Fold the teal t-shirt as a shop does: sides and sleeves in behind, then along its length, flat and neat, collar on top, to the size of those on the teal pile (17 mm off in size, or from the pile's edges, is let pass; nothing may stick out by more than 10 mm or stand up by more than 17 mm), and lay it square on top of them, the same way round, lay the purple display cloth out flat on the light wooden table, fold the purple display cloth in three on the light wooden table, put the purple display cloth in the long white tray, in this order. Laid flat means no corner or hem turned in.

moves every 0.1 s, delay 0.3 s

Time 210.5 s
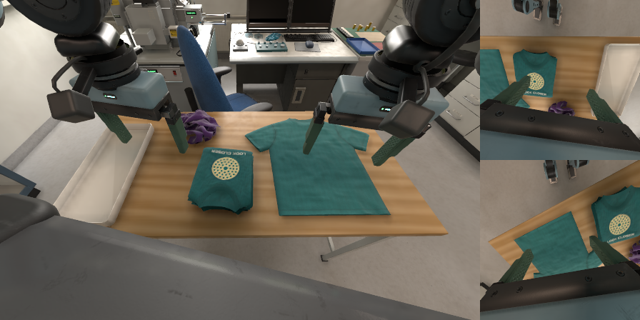C553 R548566300500600500402500520110e617523266 L462567307500600500402501520110e392497279 E512553

hold
B501499501
B502496502
B504491504
B506487505
B509483507
B511479509
B512475511
B513472513
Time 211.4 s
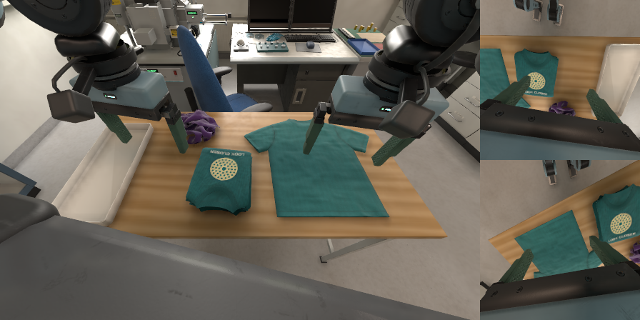C553 R548566300500600500402500520110e618523267 L462567307501600500402501520110e393497280 E512553

B515469514
B517467515
B518465515
B518463516
B519462516
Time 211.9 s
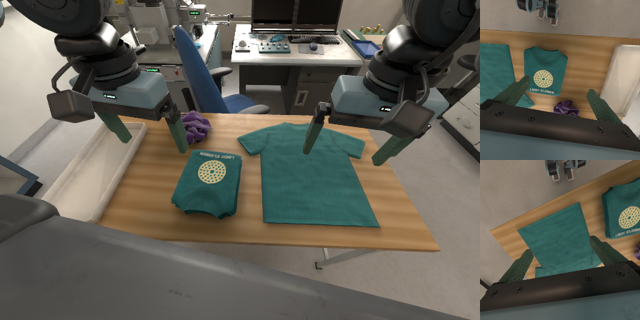C553 R548566300500600500402500520110e619523268 L462567307501600500402501520110e393497280 E512553

B519462517
B519462517
B519462517
B518463516
B518465515
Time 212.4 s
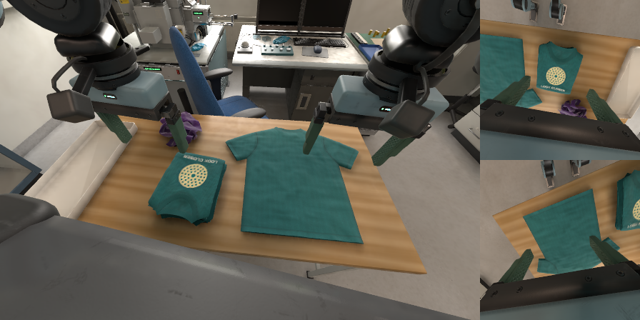C553 R548566300500600500402500520110e619523268 L462567307501600500402501520110e393497279 E512553

B517467515
B515469514
B514472512
B512475511
B511479510
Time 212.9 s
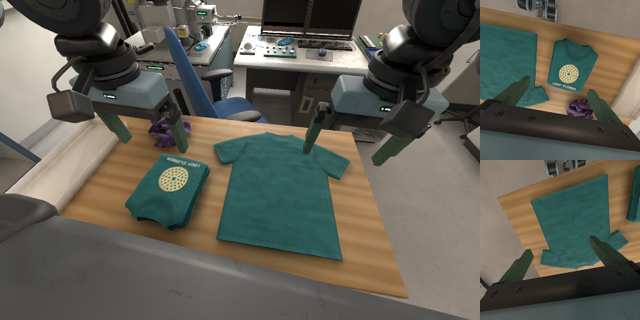C553 R548566300500600500402500520110e619523267 L462567307500600500402501520110e393497279 E512553

B509483508
B507487506
B504491504
B502495502
hold
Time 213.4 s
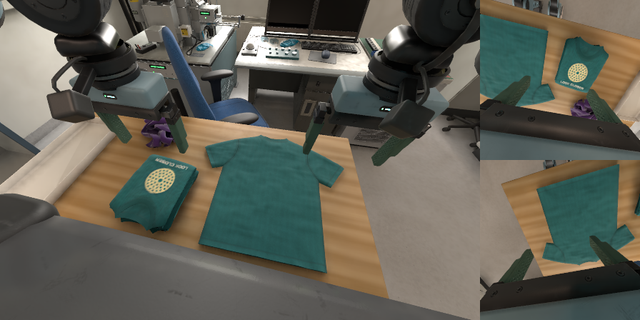C553 R548566300500600500402500520110e618523267 L462567307500600500402500520110e392497279 E512553

hold
hold
hold
hold
E498502
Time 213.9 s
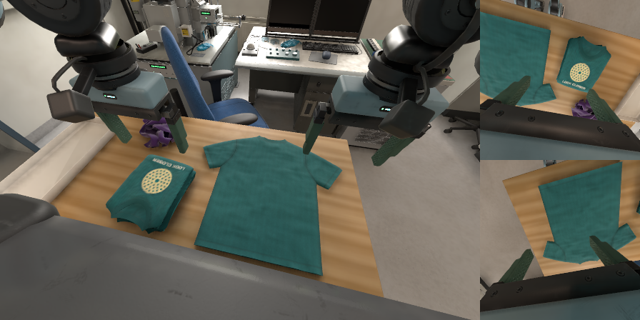C553 R548566300500600500402500520110e617523266 L462567307501600500402501520110e392497280 E512553

E485516
E465538
E450554
E453551
hold
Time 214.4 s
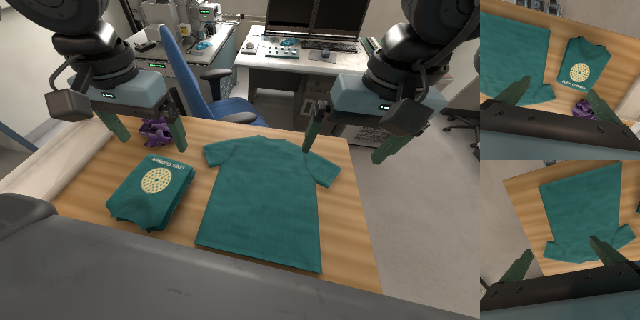C555 R546565302500600500401500517110e616523270 L460566306501600500401501517110e390496276 E511554

hold
hold
hold
hold
hold
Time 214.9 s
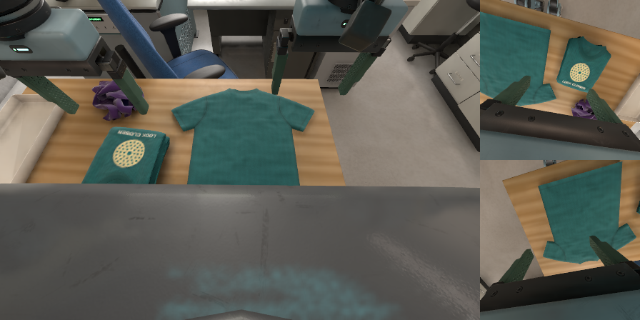C566 R533562310500600500400500499110e608519292 L447563299501600500400501499110e384493257 E500566

hold
E500493
E500471
E500444
E500424
E500424
E500446
hold
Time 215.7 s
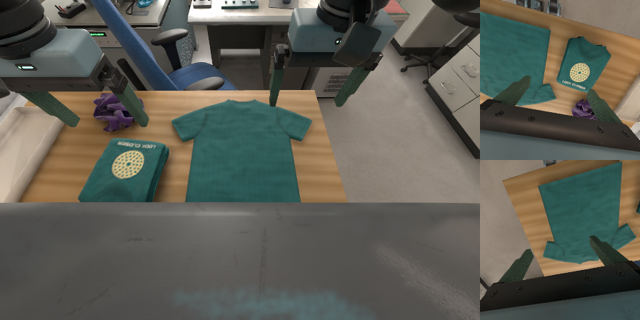C559 R533564309500600500400500498110e607521291 L447565297501600500400501498110e384495255 E500558

hold
hold
hold
hold
hold
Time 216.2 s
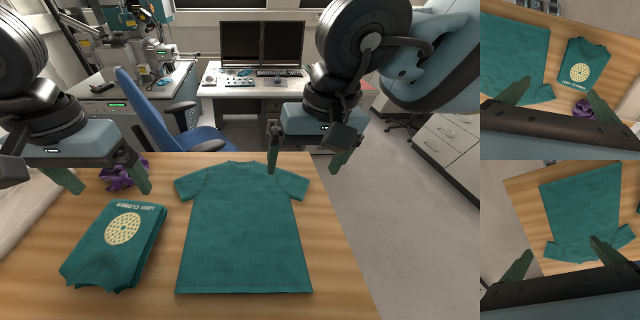C545 R533568307500600500400500498110e607526289 L447569295501600500400501498110e384499253 E500545

R506506508500500500493
R513513517500500500483
R518518523
R520520525500500500489
R521523527
R521526528500500500489
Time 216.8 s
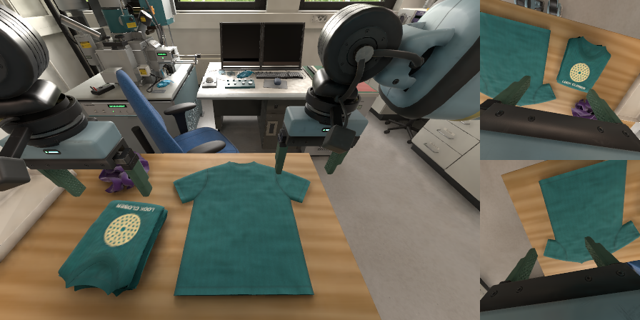C545 R537573313500600500400500498093e610529288 L447569295501600500400501498110e384499253 E500545

R521528529
R522529529501501500489e505513499
R521530528e504511499
R520531527500500500490
R518532526
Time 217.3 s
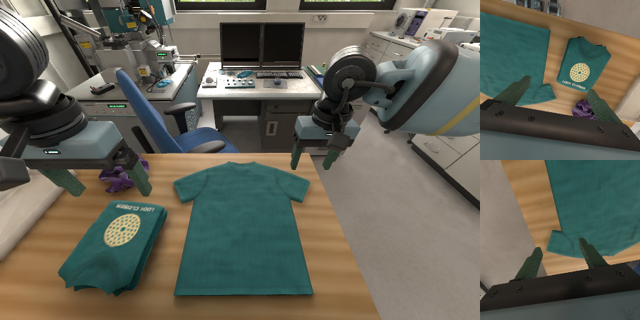C545 R548587328500600500400500499060e614538288 L447569295501600500400501498110e384499253 E500545

R517533524501500499493
R514532521501500499500
R512531518500500500494
R510529516
R508528514501500500496
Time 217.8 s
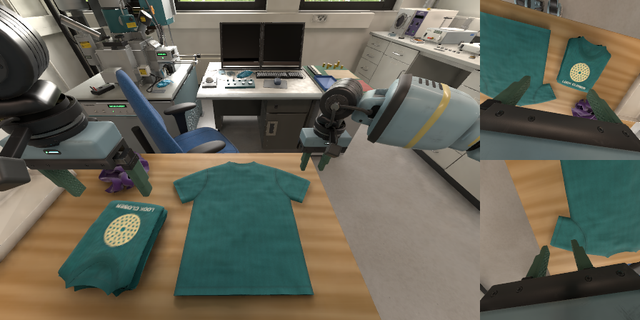C545 R558604342500600500400500499043e614546289 L447570295501600500400501498110e384499253 E500545

R506525511
R505523509500500500497
R503520507
R502516505
R501510503
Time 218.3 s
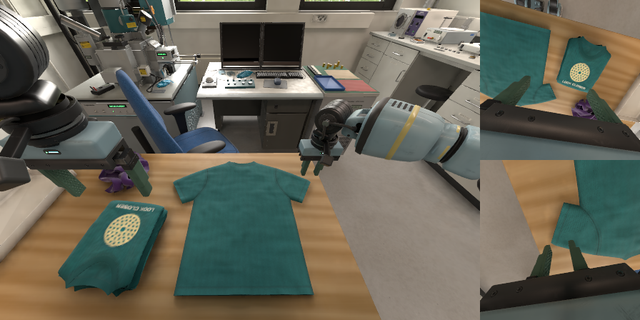C545 R562619349500600500400500499030e611553290 L447569295501600500400501498110e384499253 E500545

R501503501
hold
hold
hold
L499500500
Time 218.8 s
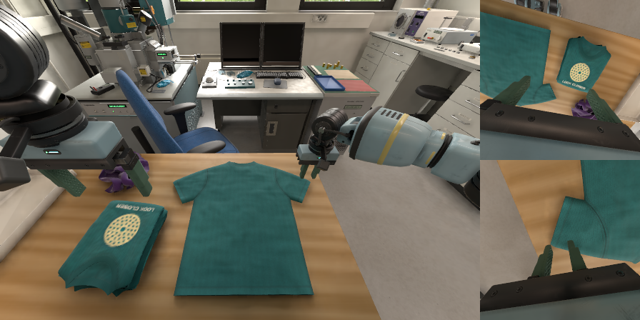C545 R562623350500600500400500499030e610556291 L447569295501600500400501498110e384499253 E500545

L497499501500499500500
L494498501501498500500
L492498501501496500500
L489498501501495500500e494500490
L486497502501494499500e493500487
L483496502502494499500e491502485
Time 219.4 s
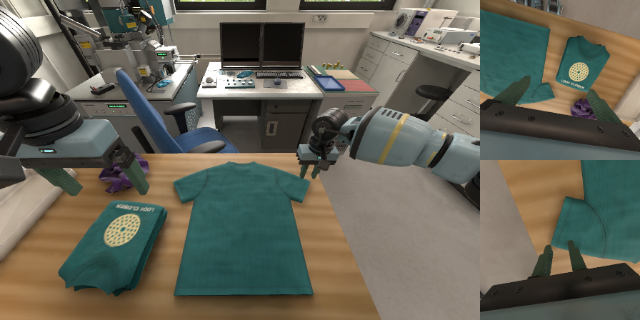C545 R562623350500600500400500499030e610556291 L445569295501600501400501495110e383500252 E500545

L481496502502493499500e489504484
L479496501502491499500e488505482
L477496500502490498500e487507480
L477497499502490498500e486509479
L476498499502490497500e486511478
